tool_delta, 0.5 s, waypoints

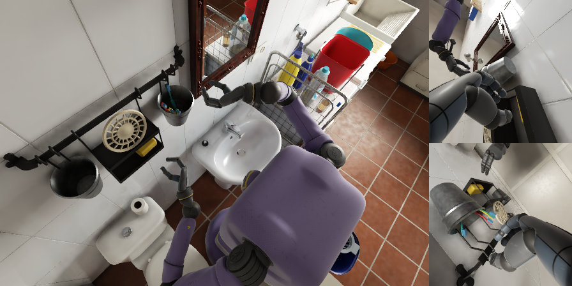R 23 608 516, -82 -9 57, -57 19 -80, 26, tips 16 20 106, 26 61 107, 7 61 107. L -128 862 339, -86 -22 46, -50 44 -74, 26, tips 17 -19 106, 26 -61 106, 7 -61 106. Camera 2173, 6 89 45, 100 -7 0

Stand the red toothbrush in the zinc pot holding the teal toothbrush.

R502471484500500500499t500500500i500500500m500500500 L500500500t500500500i500500500
